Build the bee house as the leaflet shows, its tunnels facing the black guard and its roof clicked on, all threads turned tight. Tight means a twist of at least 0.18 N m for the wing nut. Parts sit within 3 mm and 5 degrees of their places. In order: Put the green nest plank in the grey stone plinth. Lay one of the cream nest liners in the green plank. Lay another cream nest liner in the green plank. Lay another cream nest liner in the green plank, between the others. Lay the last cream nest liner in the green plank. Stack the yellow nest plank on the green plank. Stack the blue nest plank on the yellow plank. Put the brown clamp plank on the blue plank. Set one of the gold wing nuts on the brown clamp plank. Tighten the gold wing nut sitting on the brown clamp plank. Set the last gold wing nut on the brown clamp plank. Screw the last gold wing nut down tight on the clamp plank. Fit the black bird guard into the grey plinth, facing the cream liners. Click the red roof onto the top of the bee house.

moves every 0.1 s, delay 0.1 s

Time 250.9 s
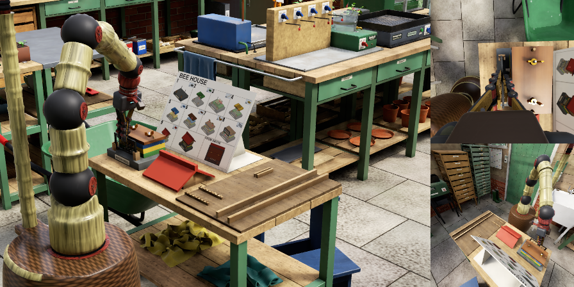C521 R416708811484597519573498569004e406594706

R500504498
R500504499
R500503499
hold
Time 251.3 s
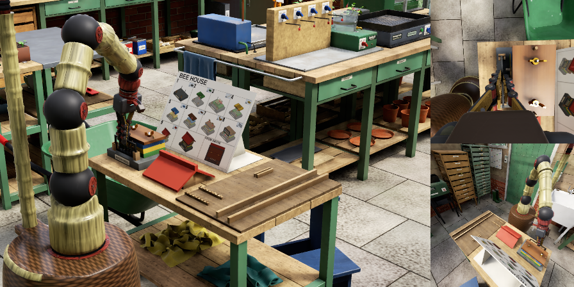C521 R416711811484597519573498569004e406594707

R499500498
hold
hold
R500500498499500500510
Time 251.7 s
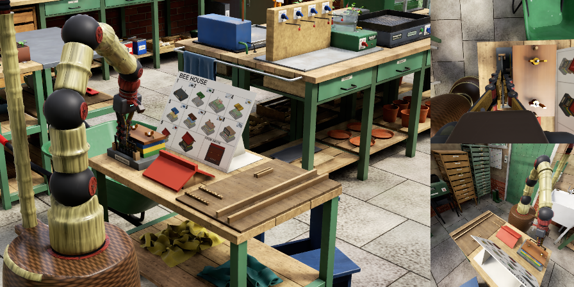C521 R416711811485597519573498569004e406594707

R500500498499500500504
hold
R500500498500500500500
hold
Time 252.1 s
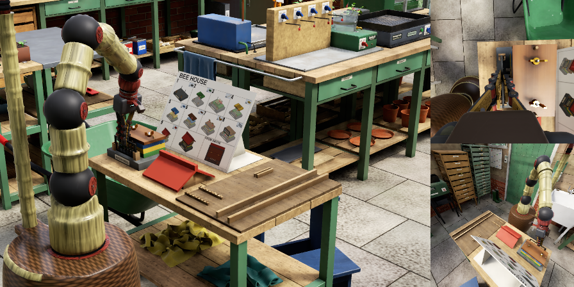C521 R416711810484597519573498568008e406595707

hold
hold
hold
hold
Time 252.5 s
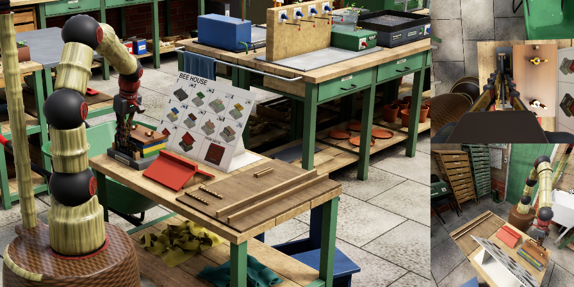C521 R416711810484597519573498569010e406595707

hold
R500496499
R500486499
R500476498501500500520
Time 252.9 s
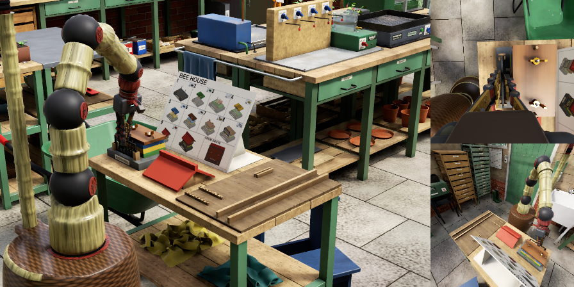C521 R416711811484597519573498569010e406595707

R504472496507501498500
R510476492514502496500
R521481485518502493500
R530484477519502491500
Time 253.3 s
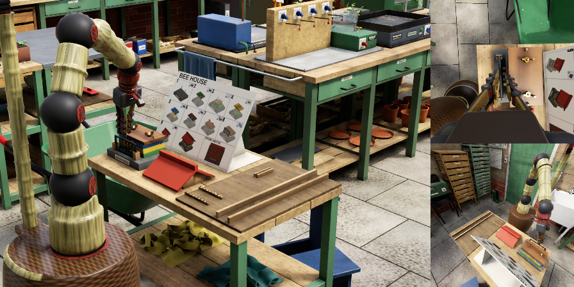C521 R419701809488594531574487566019e404592698

R541488471516503489500
R548491465512504487500
R551495463506504486500
R552498461500503487500
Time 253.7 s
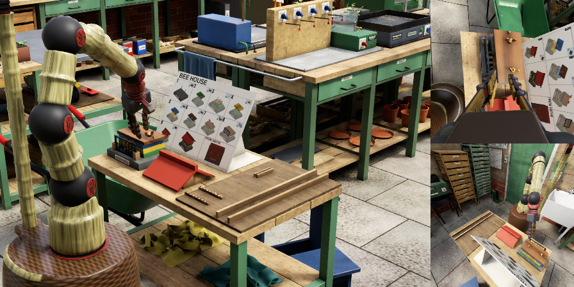C521 R436697797504586550572463558030e400590678

R551501461492503490500
R549504462485503494500
R542506468481502498500
R534508473480502502500
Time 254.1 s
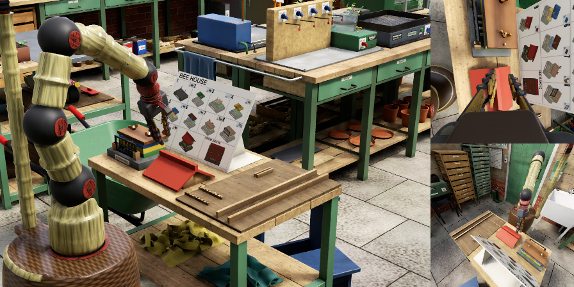C521 R456698783515590540570462561030e398590673

R525508479480501505500
R518509483481501507500
R512509488482501508500
R508511491484501508500
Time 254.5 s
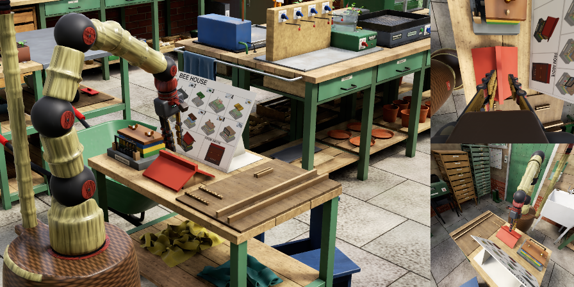C521 R466702775508598515572484567030e406589685

R504512495488500506500
R501511497493500504500
R499506498
hold
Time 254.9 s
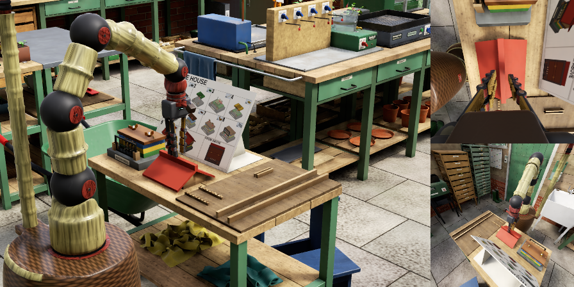C521 R467707774500600501573499568030e414592695

R500499498500500500500
hold
R500499499
hold
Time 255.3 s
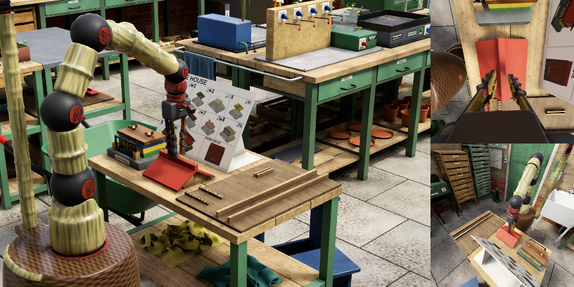C521 R467708774500600500573500568030e414592696

hold
R499498499
hold
hold
hold
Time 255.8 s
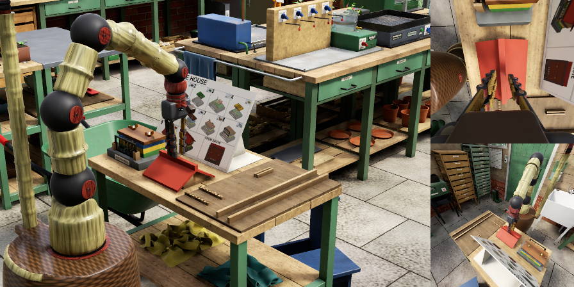C521 R467708774500600500573500568030e414592696

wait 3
R501504499
R501510500
R501514500
R500512500
R499507498
